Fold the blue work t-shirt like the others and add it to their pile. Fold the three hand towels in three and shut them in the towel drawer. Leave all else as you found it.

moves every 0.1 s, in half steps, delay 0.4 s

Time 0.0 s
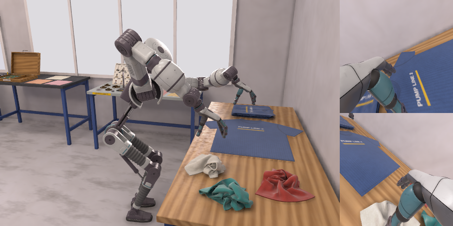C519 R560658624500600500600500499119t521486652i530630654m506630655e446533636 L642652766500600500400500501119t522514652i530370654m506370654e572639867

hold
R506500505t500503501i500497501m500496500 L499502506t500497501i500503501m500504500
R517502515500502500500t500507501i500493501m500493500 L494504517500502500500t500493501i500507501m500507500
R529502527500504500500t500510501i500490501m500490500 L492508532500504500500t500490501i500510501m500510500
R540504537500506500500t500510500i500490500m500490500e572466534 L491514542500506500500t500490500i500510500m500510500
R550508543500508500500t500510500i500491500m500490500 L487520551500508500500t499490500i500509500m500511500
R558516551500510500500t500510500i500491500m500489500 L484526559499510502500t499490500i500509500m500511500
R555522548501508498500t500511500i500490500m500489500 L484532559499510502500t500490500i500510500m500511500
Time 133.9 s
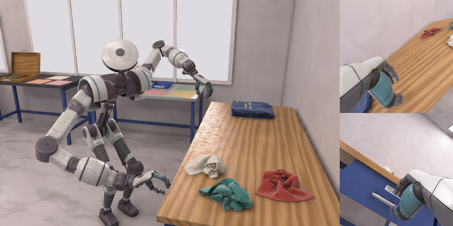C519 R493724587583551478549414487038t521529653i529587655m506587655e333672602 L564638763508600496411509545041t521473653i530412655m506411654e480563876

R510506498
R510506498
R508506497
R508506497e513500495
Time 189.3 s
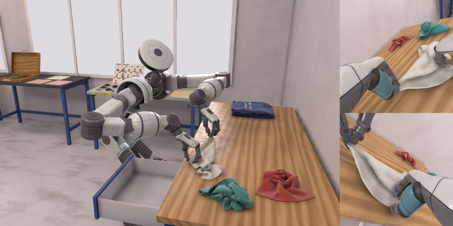C519 R533696618506600497587494451020t521537654i530576655m506577654e405629577 L564674661500600500422500562000t520447651i526435653m504433654e601611779

Rt500506500i500493499m500495500
Ri500494499m500495500
R500506500t500505500i499494499m500495500
Rt500502499m500494500
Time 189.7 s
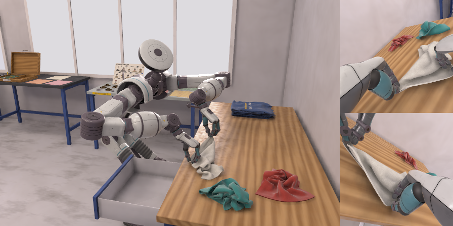C519 R533696618506600497587494451008t522542654i530569655m506572655e405629577 L564674661500600500422500562000t520447651i526435653m504433654e601611779

Rm500494500
R500506500t501513496i500491497m500497498
Rt503527491i499484493m500494495
Rt504537484i498477489m501491493
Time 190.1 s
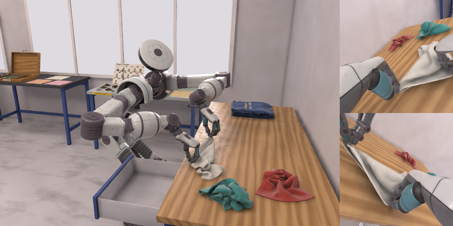C519 R533696618506600497587493451000t521546654i530565655m506566655e405629577 L564674661500600500422500562000t520447651i526435653m504433654e601611779

Rt505535484m501489494
R501504498
hold
hold
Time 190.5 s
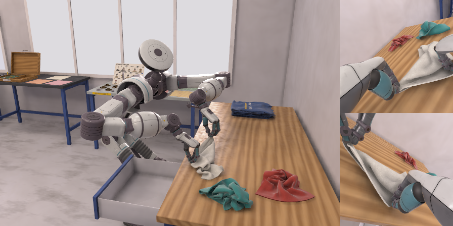C519 R533696618506600497587494451000t521549653i530559654m506564654e405629577 L564674661500600500422500562000t520447651i526435653m504433654e601611779

hold
R501506498
hold
hold
R501504498
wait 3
R501506498
hold
hold
R501504498
hold
hold
R501500498 L503498499
R504492497 L502496501
R507484494500498500500 L504494502500496500500
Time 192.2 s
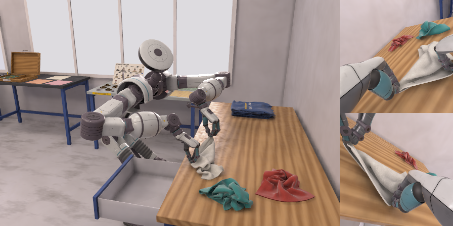C519 R533696618506600497587494451000t520550653i531559654m506565654e405629577 L564674661500600500422500562000t520447651i526435653m504433654e601611779

R509476495499496502500 L505490503500494500500
R511470496499494502500 L506486505500494500500
R515464496501494503500 L510484507500492500500
R518456495501492503500 L512482508500492500500
R520454494501492503500 L514480509500490500500
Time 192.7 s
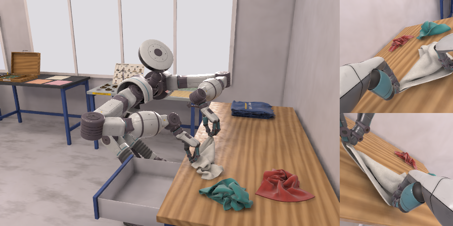C519 R534693617506600497588494452000t520550653i531559654m506565654e406628577 L565673661500600500420500561000t520447651i526435653m504433654e601611779

R525454494502494501500 L515478511502490501500
R526456497502494501500 L514478513502492501500e500482513
R527456499501494503500 L516478514500494500500e498478514
R528458502499494502500 L517478515500492500500
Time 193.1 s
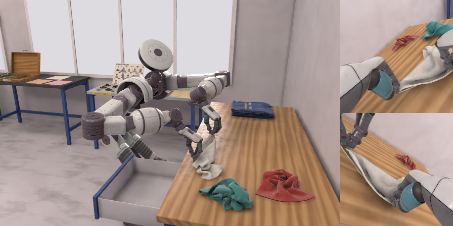C519 R537685617504600497590495457000t520550653i531559654m506565654e408629577 L567669663500600500417500556000t520447651i526435653m504433654e601609780

R530458503500494500500 L519476516500492500500
R531460505500494500500 L518480517500492500500
R533458509499494502500 L518478517500494500500
R534460512501494503500e558514494 L520476518500494500500
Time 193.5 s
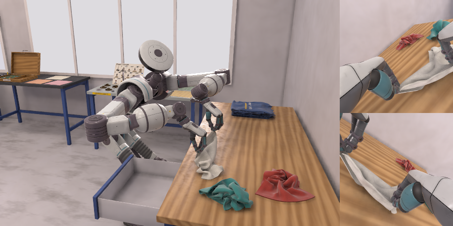C519 R543675616503600499592497461000t520550653i531560654m506564654e415632575 L570664666500600500414500551000t520447651i526435653m504433654e601605783

R536462512 L524478520500492500500
R536462512500496500500 L523478522502492501500
R538464518499494502500 L522476524502492501500
R540464519499494502500 L524476524501492498500
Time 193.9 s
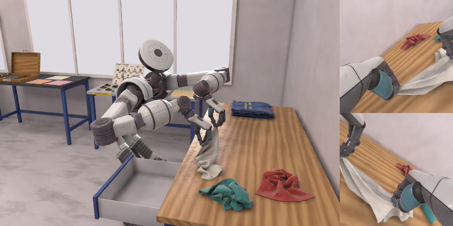C519 R549666618502600499594498466000t520550653i531560654m506564654e425636574 L574659670500600500411500546000t520447651i526435653m504433654e601603788

R543464522500494500500 L526478525501492498500e497484530
R543466522500494500500 L525478527500494500500e495484533
R537472520499494502500 L522480524500494500500
R532478517 L519484520500494500500
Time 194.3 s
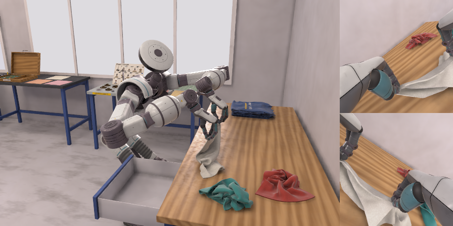C519 R556659620501600499595499469000t520550653i531560654m506564654e435638573 L579655674499600500409499541000t520447651i526435653m504433654e600602792

R525484512500498500500 L516486514500496500500
R518490508500498500500 L510490511500498500500
R508494506
hold
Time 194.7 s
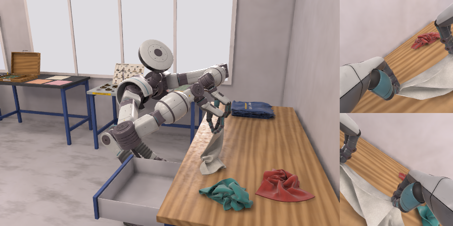C519 R566651625500600499596500473000t520551653i531560654m506564654e453640574 L584650680500600500407500536000t520447651i526435653m504432654e599599799

hold
hold
hold
L502500501
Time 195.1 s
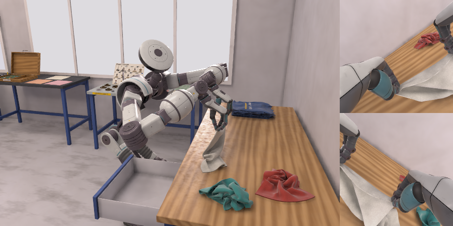C519 R569649627500600499597500474000t520551653i531560654m506564654e456640575 L586648682500600500406500534000t520447651i526435653m504432654e599598801

hold
L500500500
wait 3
R503492499 L504492502500498500500
R506482501501500498500 L505482504
R509470504500500496500 L508470506499498497500
R513462506 L511462510498498495500
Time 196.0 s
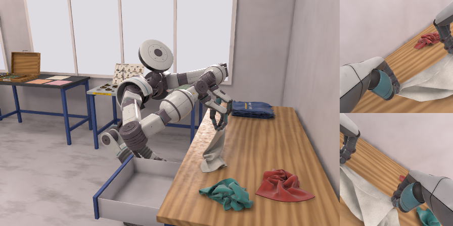C519 R569649627500600499597500474000t520551653i531560654m506564654e456640575 L586648682500600500406500534000t520447651i526435653m504432654e599598801

R519452507498500495500 L516454512498496495500e491472514
R524446509498500495500 L520448514498496495500e489466515
R524444509498500495500 L522444515499496493500
R525442507499498493500 L522444515499496493500
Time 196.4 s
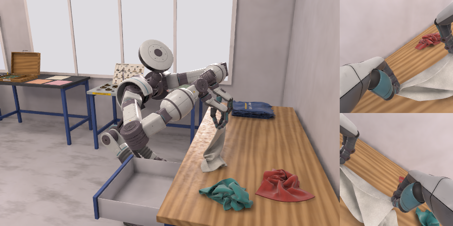C519 R571645627502600500597498474000t520551653i531560654m506564654e458639575 L588645682501600500406501533000t520447651i526435653m504432654e599597802

R527444508499498493500e536474508 L525446514498496495500
R529446509498500495500 L526444515498496495500
R528448511498500495500 L526448515499496493500
R528450511499500493500 L528452515499496493500
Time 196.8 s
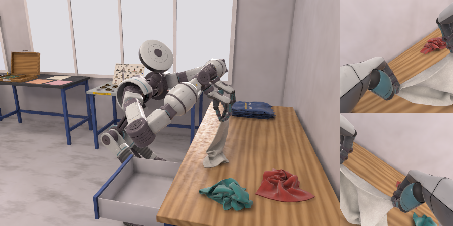C519 R576634629505600498596495474000t520551653i531560654m506564654e467637576 L592634685505600498405506530000t520447651i526435653m504432654e597591805

R531450510499500493500 L529450514499496493500e490478513
R531450510499500493500 L529450514499496493500e489476515
R532452513497500492500 L530450516499498493500e490482517
R534450512497500492500 L532450517498498495500e492486518
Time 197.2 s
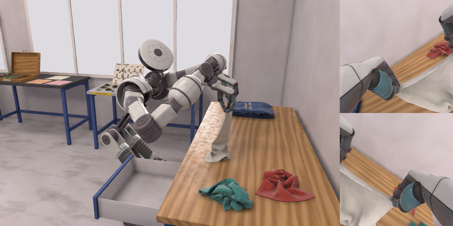C519 R583620631510599498596490475000t520551653i531560654m506564654e477631578 L598620689510599497404511527000t520447651i526435653m504432654e595586810

R535452514498500495500 L534452518498500495500e492488518
R536450512499500493500 L538452518497500492500e491488520
R537452515497500492500 L538452518497500492500e490488522
R537450515497500492500 L538450518499500493500
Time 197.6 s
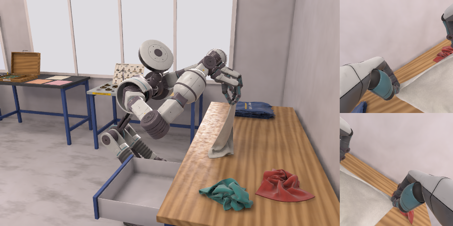C519 R590609633516599497596484475000t520551653i531560654m506564654e486626581 L605609692515599497404515525000t520447651i526435653m504432654e593581813

R540450514497500492500 L540452519499500493500
R542454515499500493500 L543454518497500492500
R543456516499500493500 L544454519497500492500
R543456516497500492500 L546456519499500493500
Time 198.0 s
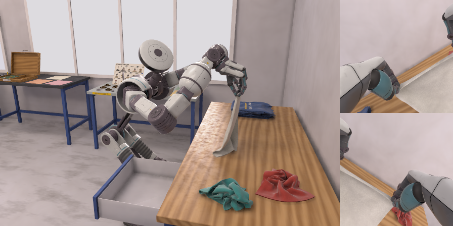C519 R598598636520598495595479476000t520551653i531560654m506564654e495620586 L613599695520598495405520524000t519447651i526435653m504432654e591579817

R542458515497500492500e532470522 L547460518499500493500e492490512
R544462514497502492500e529468523 L545462517497500492500
R545464512497502492500 L545462517497500492500
R546468515497500492500 L548468516499498493500t506472487
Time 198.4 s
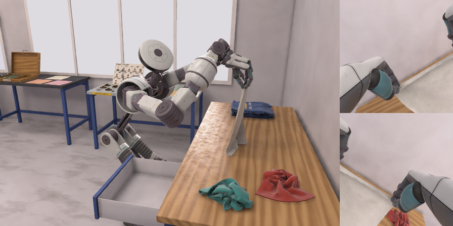C519 R608588639525597495594475476000t520551653i531560654m506564654e504615591 L623588699525597494406525524000t519447651i526435653m504432654e589578820

R547472513497500492500 L550474515499500493500
R549478509499500493500 L550478512497500492500
R549482509499500493500 L550482512497500492500
R549484508498500490500 L550484512497500492500e498502508
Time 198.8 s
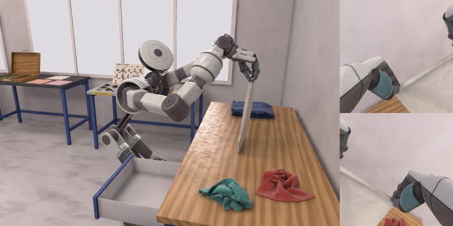C519 R618579643529595493592470476000t520551653i531560654m506564654e511609596 L633580703529595493408530524000t519447651i526435653m504432654e588577822

R551484509498500490500 L552486511500500491500e498498504
R551486509497500492500 L552486511500500491500
R553488505497500492500 L555488510497500492500
R557488507498500490500 L559488510497500492500i503519491
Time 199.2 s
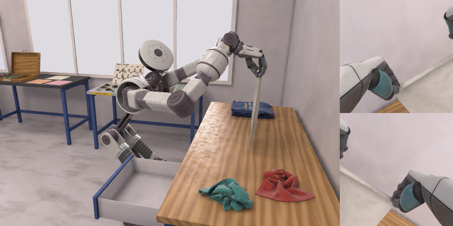C519 R629575645534594492591465477000t520551653i531560654m506564654e518606602 L645575705534594491409535523000t519447651i526435653m504432654e588578823

R557488505498502490500 L560488508497500492500
R557490505497502492500 L558488507497498492500e502502496
R558490503497500492500 L558490507498498490500e502502496
R560490504498500490500 L561492506498500490500e505508494
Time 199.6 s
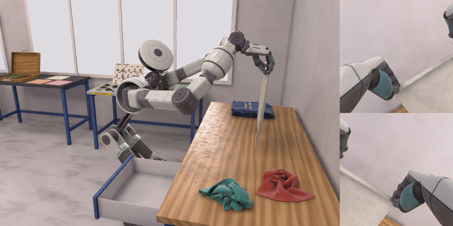C519 R640571647539592491589460477000t520551653i531560654m506564655e524604608 L656572707538592490411540523000t519447651i526435653m504432654e589579823

R561490502498500490500 L564494506499500493500e507510490
R564494501497500492500 L564496506499500493500e506506487
R559496501497500492500 L560496504497500492500
R553498500499502493500 L555496506497500492500
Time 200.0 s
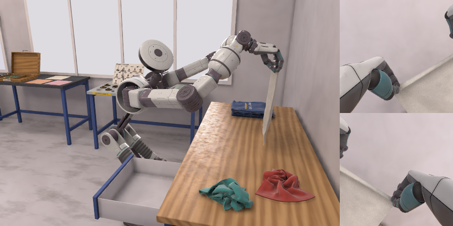C519 R654568648543590489587455478000t520551653i531560654m506564655e530602615 L670569709544589489413545522000t519447651i526435653m504432654e590580821

R547496500499502493500e515490525 L547496504499500493500
R540498499497500492500 L539498501499500493500
R532498497 L533500500
R528502498500500496500 L529502500500500496500
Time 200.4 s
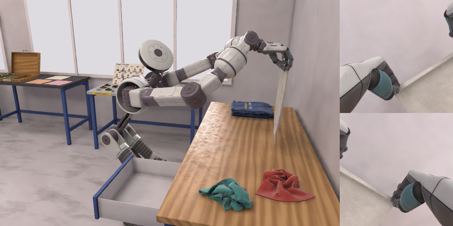C519 R667567649547587488585451479000t520551653i531560654m506564655e535600623 L683568709547587488415549522000t519447651i526435653m504432654e591581818

R521500497 L522500501
R515500496 L515500501499498497500
R505498498499500497500 L506500501
R501500498 L502500501
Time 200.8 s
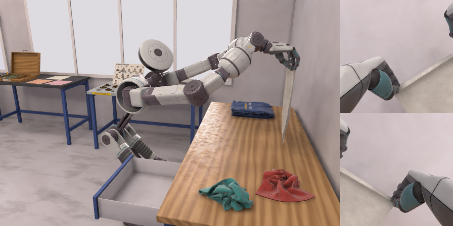C519 R676566649550585487583448479000t520551653i531560654m506564655e538599627 L692567710550586487417552522000t519447651i526435653m504432654e592582815

hold
hold
R499500497
hold
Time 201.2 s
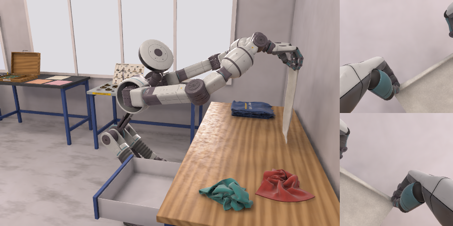C519 R679566649552585488582447479000t520551653i531560654m506564655e539599629 L695567710551585487418553521000t519447651i526435653m504432654e593583815

hold
hold
hold
L500502500
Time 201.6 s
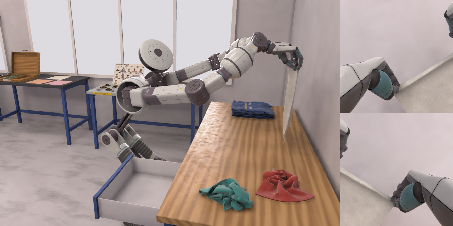C519 R679566649552585487582447479000t520551653i531560654m506564655e539599629 L695567710551585487418553521000t519447651i526435653m504432654e593583815

hold
hold
hold
hold
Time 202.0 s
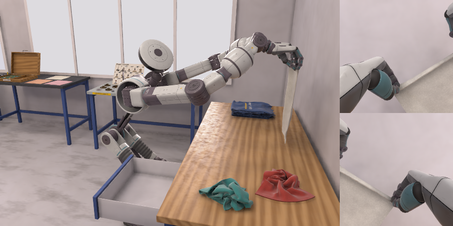C519 R679566649552585487582447479000t520551653i531560654m506564655e539599629 L695567710551585487418553521000t519447651i526435653m504432654e593583815

hold
hold
hold
hold
